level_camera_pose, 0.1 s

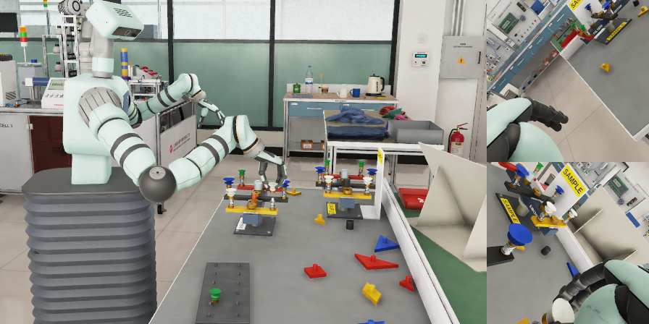R 90 407 1435, 7 100 0, 98 -7 20, 13, tips 13 24 104, 20 50 105, 4 47 105. L -130 344 2096, 0 100 0, -100 0 4, 81, tips 13 10 103, 18 -89 104, 3 -90 105. Base. Camera 1382, 0 23 97, 100 -1 0
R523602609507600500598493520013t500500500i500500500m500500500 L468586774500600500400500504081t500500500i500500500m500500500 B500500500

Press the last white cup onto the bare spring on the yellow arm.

R523602609507600500598493520000t502515496i498491497m500494497
